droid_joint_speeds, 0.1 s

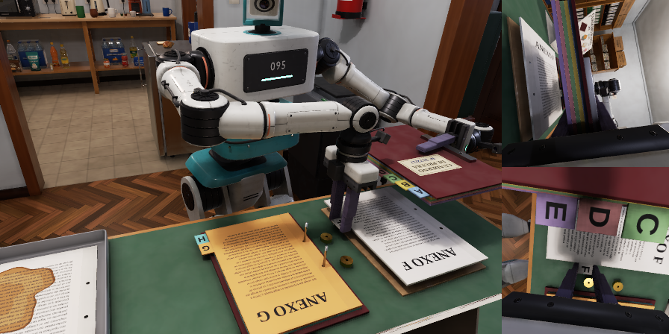R joints 89 16 -91 90 -91 89 -5, 458 -25 37, 0 0 -100, 98 -20 0, 33. L joints 32 49 -25 77 144 -84 5, 479 197 155, 0 -100 1, 0 1 100, 37. Torso joints 326. Base. Camera 907 -564 536, -74 48 -48, 53 85 2

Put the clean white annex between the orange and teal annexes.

[0.18, 0.05, 0.00, 0.06, 0.17, 0.05, 0.01, 1.00, -0.01, 0.01, 0.01, 0.01, 0.01, 0.00, 0.00, 1.00, -0.001, 0.000, 0.000, 0.00]
